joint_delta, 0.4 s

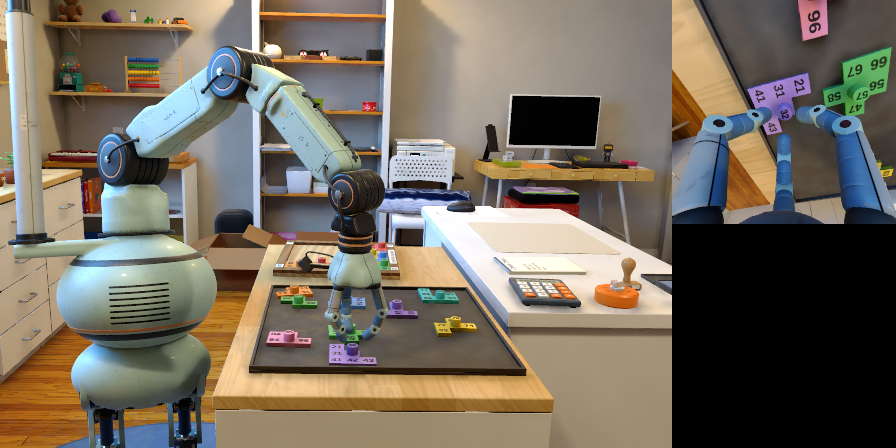R joints 144 63 76 9 51 -87, -534 -361 780, 1 0 -100, 46 -89 1, 34, tips 0 -25 147, 22 12 147, -21 13 147. Torso joints 191. Base. Camera -1521 -6 1197, 93 -30 -21, -30 -95 2

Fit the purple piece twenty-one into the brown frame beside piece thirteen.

R493524496498478511488t500505500i494497500m505497500
